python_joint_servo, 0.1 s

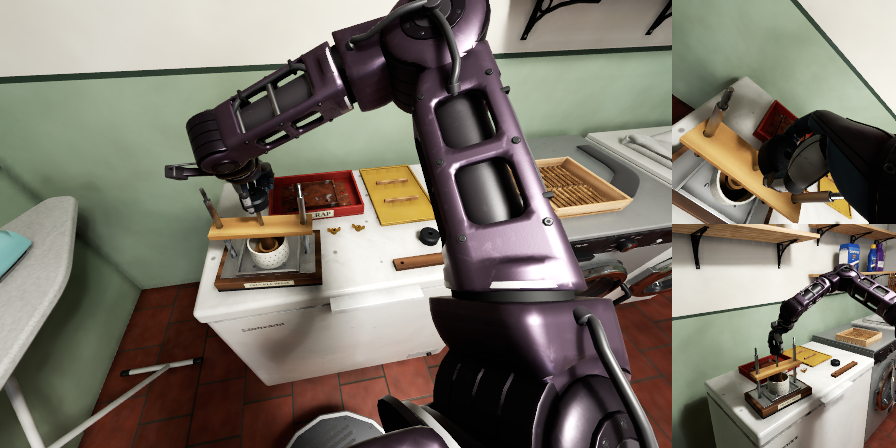R joints 124 24 -126 104 78 -70 105, 545 -91 233, 0 0 -100, 90 -43 0, 47, tips 13 11 105, 18 70 105, 4 70 106, -11 63 102, -23 65 92. Torso joints 699. Base. Head -30 46. Camera 121 -42 570, 59 -35 -73, -50 -86 0
arm.servo_j([2.169, 0.415, -2.205, 1.817, 1.365, -1.219, 1.839])
arm.gripper.move(0.047)
arm.move_thumb(0.013, 0.011, 0.105)
arm.move_index(0.018, 0.070, 0.105)
arm.move_middle(0.004, 0.070, 0.106)
arm.move_ring(-0.011, 0.063, 0.102)
arm.move_little(-0.023, 0.065, 0.092)
torso.move(0.699)
base.move(0.000, 0.000, 0.000)
head.move(-0.528, 0.811)

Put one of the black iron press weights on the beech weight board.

arm.servo_j([2.137, 0.409, -2.215, 1.824, 1.327, -1.209, 1.874])
arm.gripper.move(0.031)
arm.move_thumb(0.015, 0.047, 0.094)
arm.move_index(0.016, 0.049, 0.101)
arm.move_middle(0.005, 0.056, 0.103)
arm.move_ring(-0.010, 0.060, 0.102)
arm.move_little(-0.023, 0.064, 0.092)
